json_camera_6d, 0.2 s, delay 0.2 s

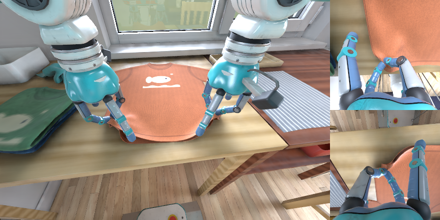R 125 3 286, 0 71 70, -75 -47 47, 0, tips 0 -3 119, 81 0 120, 0 5 119, -76 0 122. L -126 18 273, 0 71 70, 66 -52 54, 0, tips 0 4 120, 76 0 122, 0 -6 118, -78 0 121. Base. Head -8 45. Camera 255, 0 -71 -71
{"right": {"position": [0.125, 0.003, 0.286], "rotation": [-0.665, 0.523, -0.534, -0.747, -0.467, 0.473], "gripper": 0.000, "thumb": [0.000, -0.003, 0.119], "index": [0.081, 0.000, 0.120], "middle": [0.000, 0.005, 0.119], "ring": [-0.076, 0.000, 0.122]}, "left": {"position": [-0.126, 0.018, 0.273], "rotation": [-0.749, -0.466, 0.471, 0.662, -0.524, 0.535], "gripper": 0.000, "thumb": [0.000, 0.004, 0.120], "index": [0.076, 0.000, 0.122], "middle": [0.000, -0.006, 0.118], "ring": [-0.078, 0.000, 0.121]}, "base": [0.000, 0.000, 0.000], "head": [-0.140, 0.785]}

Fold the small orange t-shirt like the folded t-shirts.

{"right": {"position": [0.125, -0.015, 0.273], "rotation": [-0.665, 0.523, -0.533, -0.747, -0.467, 0.473], "gripper": 0.000, "thumb": [0.000, 0.018, 0.101], "index": [0.084, 0.000, 0.118], "middle": [0.000, -0.025, 0.089], "ring": [-0.075, 0.000, 0.122]}, "left": {"position": [-0.126, 0.001, 0.259], "rotation": [-0.749, -0.466, 0.471, 0.663, -0.524, 0.535], "gripper": 0.000, "thumb": [0.000, -0.018, 0.100], "index": [0.076, 0.000, 0.122], "middle": [0.000, 0.024, 0.090], "ring": [-0.078, 0.000, 0.121]}, "base": [0.000, 0.000, 0.000], "head": [-0.142, 0.783]}
